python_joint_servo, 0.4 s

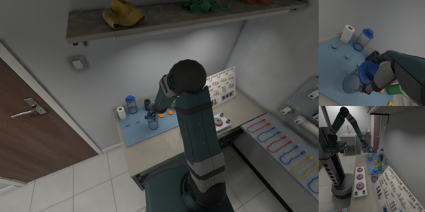R joints -11 32 123 -13 0, 554 114 177, 0 0 -100, 98 20 0, 72, tips 15 4 125, 24 91 126, 6 91 125. Torso joints 704. Base. Head -10 49. Camera 17 160 893, 65 -11 -75, -17 -98 0
arm.servo_j([-0.197, 0.566, 2.153, -0.226, -0.007])
arm.gripper.move(0.072)
arm.move_thumb(0.015, 0.004, 0.125)
arm.move_index(0.024, 0.091, 0.126)
arm.move_middle(0.006, 0.091, 0.125)
torso.move(0.704)
base.move(0.000, 0.000, 0.000)
head.move(-0.175, 0.854)

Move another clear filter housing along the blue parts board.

arm.servo_j([-0.405, 0.585, 2.118, -0.208, 0.001])
arm.gripper.move(0.057)
arm.move_thumb(0.017, 0.038, 0.121)
arm.move_index(0.023, 0.074, 0.126)
arm.move_middle(0.006, 0.073, 0.122)
